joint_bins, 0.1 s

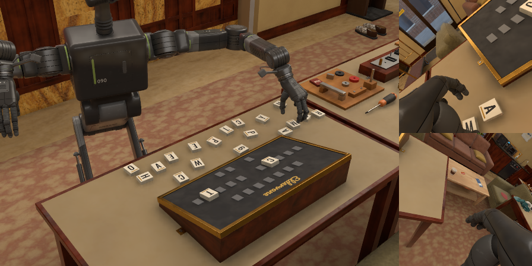R joints 125 89 -82 132 -95 93 -130, 366 -358 217, 0 0 -100, 99 -15 0, 96, tips 15 -12 123, 21 106 124, 4 106 125, -13 107 122, -28 104 102. L joints 131 99 -117 97 74 -59 21, 432 598 70, 3 -1 -100, -94 -33 -3, 66, tips 15 -6 124, 24 -88 126, 6 -87 125, -10 -40 66, -21 -39 60. Torso joints 206. Base. Camera 1721 -274 996, -78 30 -55, 36 93 0

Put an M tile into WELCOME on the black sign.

128 128 128 128 128 128 128 255 128 128 128 128 128 128 128 128 128 128 128 128 128 128 128 126 130 127 124 134 130 114 177 128 128 128 128 128 128 128 128 128 128 128 128 128 128 128 128 128 128 128
